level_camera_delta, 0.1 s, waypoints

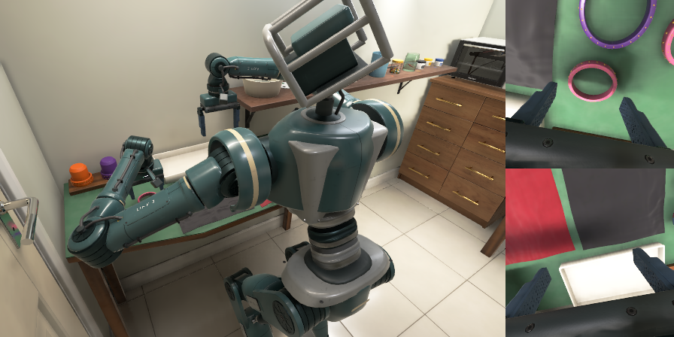R -102 409 864, 0 100 0, -87 0 -49, 110. L -346 590 745, -15 96 26, -86 0 -51, 84. Base. Camera 1374, 1 55 84, 100 -2 0

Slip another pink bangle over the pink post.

R500500500 L498522499500500500500 B500500500
